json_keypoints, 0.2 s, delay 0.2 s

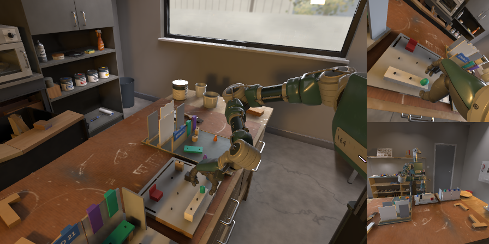R 448 -112 79, 6 -1 -100, 76 -64 5, 51, tips 15 14 124, 23 80 125, 6 80 125, -10 40 66, -22 40 59. Base. Camera 536 458 656, -2 -87 -49, -100 0 2
{"arm": {"points": [440.6, -110.6, 198.5, 420.8, -88.8, 76.9, 474.9, -134.4, 80.6], "thumb": [14.8, 14.0, 124.0], "index": [23.4, 79.7, 125.4], "middle": [6.0, 79.8, 124.9], "ring": [-10.0, 40.3, 66.2], "little": [-21.5, 39.5, 59.0]}, "base": [0.0, 0.0, 0.000]}

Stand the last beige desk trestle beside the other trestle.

{"arm": {"points": [438.0, -134.4, 227.8, 421.8, -110.6, 106.0, 472.9, -159.4, 110.2], "thumb": [14.9, 14.1, 124.0], "index": [23.4, 79.9, 125.5], "middle": [6.0, 79.9, 124.8], "little": [-20.9, 39.6, 58.6]}, "base": [0.0, -0.1, 0.000]}
